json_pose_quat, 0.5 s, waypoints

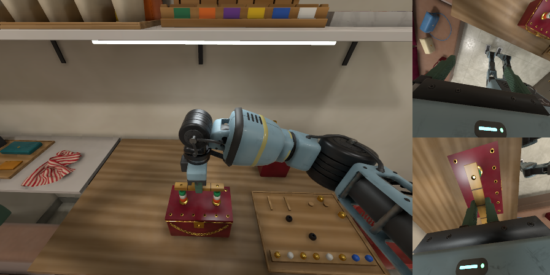R 461 -26 991, 0 0 -100, -99 15 0, 19. L 289 301 1205, 0 0 -100, 0 -100 0, 110. Base. Head -7 37. Camera 153 -11 1408, 79 -10 -60, -12 -99 0
{"right": {"position": [0.461, -0.026, 0.991], "rotation": [0.001, 0.653, -0.758, 0.000], "gripper": 0.019}, "left": {"position": [0.289, 0.301, 1.205], "rotation": [0.001, 1.000, -0.001, 0.000], "gripper": 0.110}, "base": [0.000, 0.000, 0.000], "head": [-0.121, 0.650]}

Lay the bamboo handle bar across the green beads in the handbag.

{"right": {"position": [0.460, -0.027, 0.990], "rotation": [0.001, 0.653, -0.758, 0.001], "gripper": 0.000}, "head": [-0.122, 0.650]}
